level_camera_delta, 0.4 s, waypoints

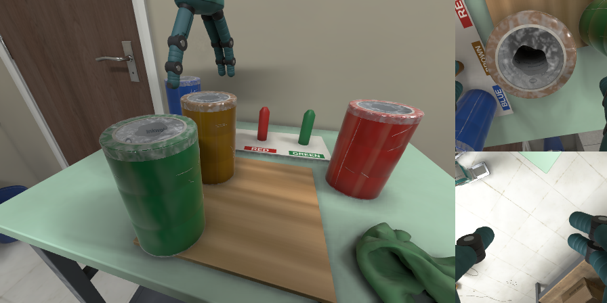R 393 40 -71, 0 100 1, 93 0 37, 70, tips 0 -44 146, 12 43 146, -12 43 147. L -42 42 355, 0 100 0, -53 0 -85, 126, tips 0 75 146, 12 -74 146, -12 -74 146. Base. Head 46 30. Camera 264, 0 50 87, 100 0 0

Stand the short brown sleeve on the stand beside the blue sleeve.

R541467445499500500499t500500499i500500500m500500500 L502500498499500500500t500500500i500501500m500500500 B500500500 E500500
